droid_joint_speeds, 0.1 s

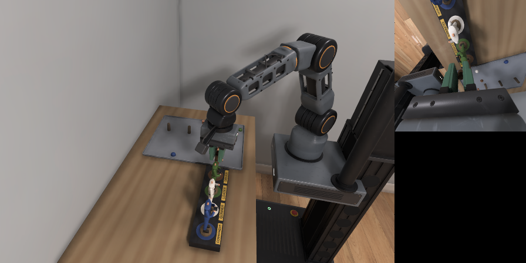R joints -45 22 85 0 73 -37, 402 339 214, 0 -1 -100, 99 -14 0, 14. Torso joints 475. Base. Camera 361 884 683, 15 -80 -58, -98 -21 3

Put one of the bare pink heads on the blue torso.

[-0.32, 0.77, -1.15, -0.02, 0.41, 1.35, 1.00, 0.000, 0.000, 0.000, 0.00]
